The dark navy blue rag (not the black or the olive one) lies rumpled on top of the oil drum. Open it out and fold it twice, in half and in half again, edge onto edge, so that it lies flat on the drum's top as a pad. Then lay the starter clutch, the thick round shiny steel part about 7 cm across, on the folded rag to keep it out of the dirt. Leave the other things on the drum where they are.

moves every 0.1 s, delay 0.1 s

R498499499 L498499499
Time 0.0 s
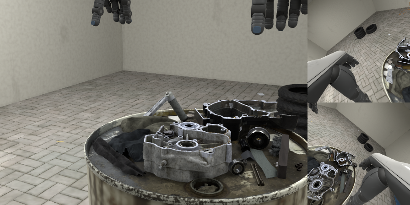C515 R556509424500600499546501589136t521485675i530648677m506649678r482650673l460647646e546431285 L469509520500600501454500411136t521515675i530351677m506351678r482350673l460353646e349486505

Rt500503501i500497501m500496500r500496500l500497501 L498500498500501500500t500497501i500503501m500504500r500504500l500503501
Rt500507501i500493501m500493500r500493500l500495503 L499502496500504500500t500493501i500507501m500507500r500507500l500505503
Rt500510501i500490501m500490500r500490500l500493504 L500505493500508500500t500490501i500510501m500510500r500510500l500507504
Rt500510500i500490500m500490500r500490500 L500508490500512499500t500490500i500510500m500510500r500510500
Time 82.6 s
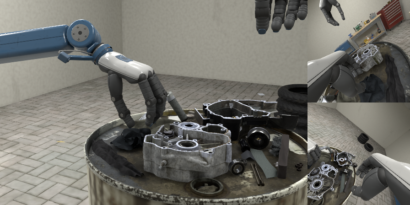C515 R556508423500600499546501589042t521535677i530599678m506598678r482599673l461603655e545431285 L490571472518598492412519543038t521463677i530404678m506404678r482403673l461400655e345529493

L486491499504502510500
L490494500503501507500
hold
hold
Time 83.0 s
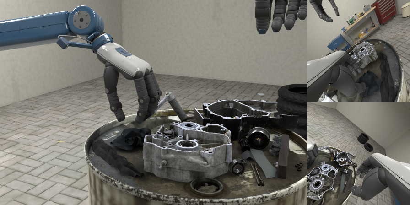C515 R556508423500600499546501589042t521535677i530599678m506598678r482599673l461603655e545431285 L485569472507600497411508545038t521463677i530404678m506404678r482403673l461400655e347523496

hold
L499499500
L500501502
L502505504501501501500
L506510508501501502500
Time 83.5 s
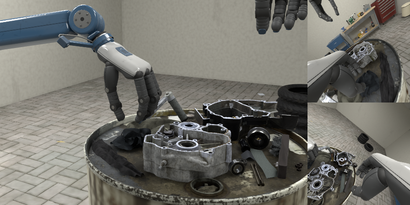C515 R556508423500600499546501589042t521535677i530599678m506598678r482599673l461603655e545431285 L485569472507600497411508545038t521463677i530404678m506404678r482403673l461400655e348523496

L508514511502500503500
L507517511
L504517508501500502500
L501517503501500501500
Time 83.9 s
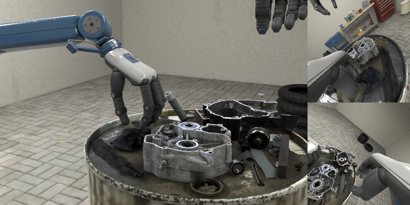C515 R556509423500600499546501589042t521535677i530599678m506598678r482599673l461603655e545431285 L489576477503600498411503546038t521463677i530404678m506404678r482403673l461400655e353524494

L500515500
L498512500
L498507500
hold
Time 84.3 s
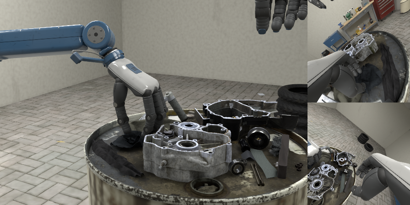C515 R556508423500600499546501589042t521535677i530599678m506598678r482599673l461603655e545431285 L489582478502600499411502546038t521463677i530404678m506404678r482403673l461400655e354526493

L499501499
Lm500499500
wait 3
L499501500
L499503500
